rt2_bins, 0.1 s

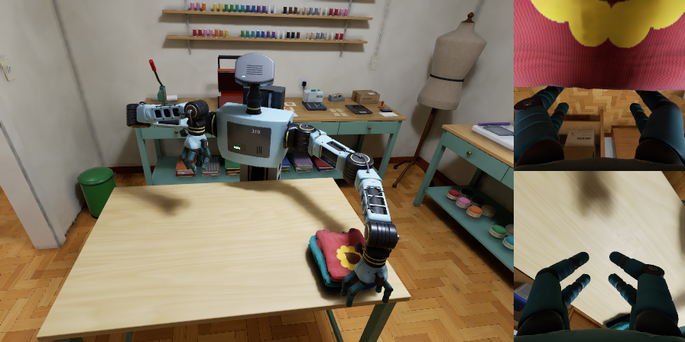R 334 -139 231, 14 -3 -99, -92 37 -14, 27, tips 18 -22 131, 19 22 131, -19 21 131, -19 -22 131. L 570 522 61, 11 5 -99, -42 91 0, 94, tips 18 55 131, 19 -56 131, -19 -55 131, -19 55 131. Base. Camera 1145 343 788, -82 -24 -53, -30 95 4

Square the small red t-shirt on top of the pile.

0 128 128 128 128 128 128 194 128 128 128 128 128 128 128 128 128 128 128 128 126 127 127 128 129 128 39 128 128 128 128 128 128 128 128 128 128 128 128 128 128 128
